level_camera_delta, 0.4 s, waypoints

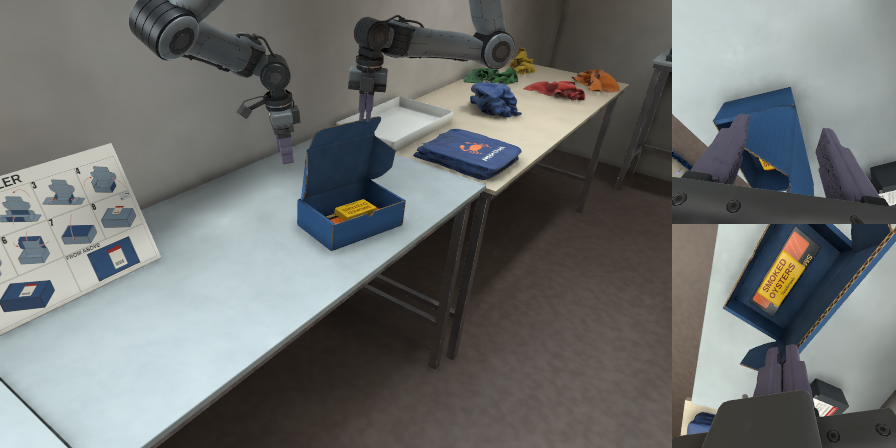R 103 508 1430, 0 100 0, -99 0 13, 6. L -99 580 1336, 12 99 9, -22 -6 97, 66. Base. Camera 818, 3 51 86, 100 -5 0

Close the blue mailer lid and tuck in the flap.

R504546495500500500502 L499500500 B500500500
